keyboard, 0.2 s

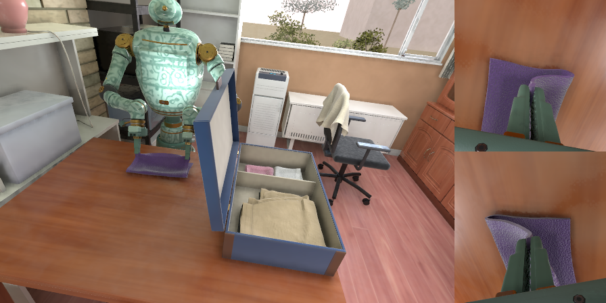R -386 646 996, 4 89 -46, 5 46 89, 4. L -139 649 982, 0 88 -47, -4 -47 -88, 4. Base. Camera 709, 5 52 85, 100 -9 0

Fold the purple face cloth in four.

R> d1 f14 w9 k1 x3 L> f14 w10 k1 x2
